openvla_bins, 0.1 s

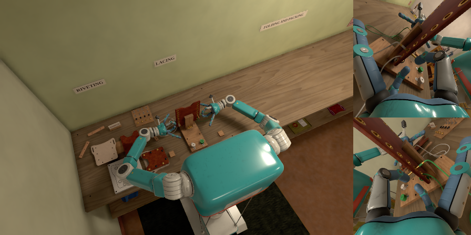R 169 -19 1493, -90 43 -5, 18 48 86, 18, tips 0 -16 111, 96 0 108, 0 15 111, -96 0 109. L -6 51 1459, 91 -28 29, 8 -58 -81, 18, tips 0 16 111, 96 0 108, 0 -15 111, -96 0 108. Base. Camera 1379, -5 -54 -84

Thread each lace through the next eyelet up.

123 129 127 127 133 134 36 128 128 128 128 128 128 128 128 128 128 128 128 132 126 128 128 125 123 37 128 128 128 128 128 128 128 128 128 128 128 128 128 128 128
